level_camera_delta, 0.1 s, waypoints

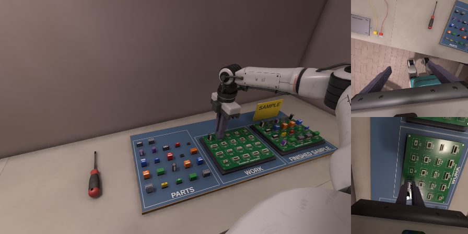R 184 464 551, 0 100 0, 31 0 -95, 13. L -284 125 30, 0 100 0, 74 0 67, 128. Base. Head -42 34. Camera 521, 0 57 82, 100 0 0

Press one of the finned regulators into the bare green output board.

R500498499500500500517 L500500500 B500500500 E500500
